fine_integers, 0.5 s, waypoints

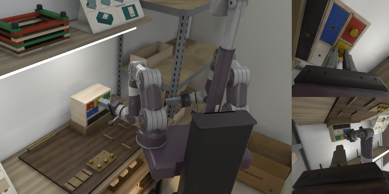R 421 0 211, 26 93 -26, -96 28 1, 0. L 488 361 187, 73 69 0, -22 24 94, 19. Base. Camera -866 490 1042, 83 -23 -51, -22 -97 8
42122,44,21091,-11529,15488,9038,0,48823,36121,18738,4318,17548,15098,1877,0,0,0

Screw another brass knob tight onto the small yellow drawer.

42120,10,21087,-11557,15467,9044,40,48813,36064,18762,15800,15380,22073,0,-32,-39,-4
